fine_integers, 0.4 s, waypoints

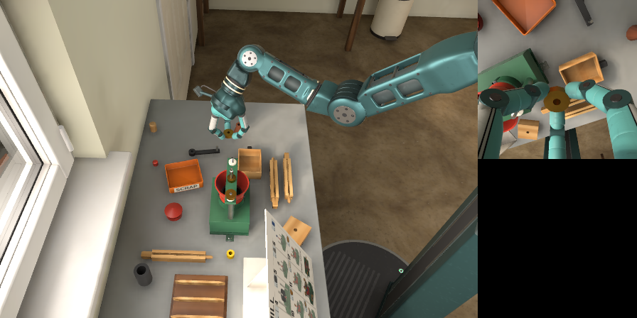R 590 115 213, 0 -1 -100, -39 -92 0, 23, tips 0 -19 152, 17 10 152, -18 11 152. Base. Camera 165 759 1042, 32 -54 -78, -84 -54 3
58999,11460,21306,30743,-6252,82,2328,0,-1938,15211,1672,965,15221,-1831,1057,15153,0,0,0

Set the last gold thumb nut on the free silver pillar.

54778,16234,24308,31394,600,-4,928,0,-944,14782,375,367,14621,-625,254,14560,28,0,0
